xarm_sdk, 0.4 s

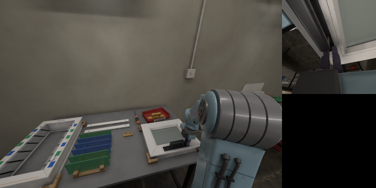R 365 -195 64, 0 0 -100, 99 -14 0, 8. Camera 30 165 558, 90 -20 -40, -22 -98 0
arm.set_servo_cartesian([364.8, -194.7, 64.3, 179.8, 0.0, 81.9])
arm.set_gripper_position(90)

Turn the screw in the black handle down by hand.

arm.set_servo_cartesian([366.9, -191.8, 64.2, 179.7, -0.4, 34.5])
arm.set_gripper_position(0)
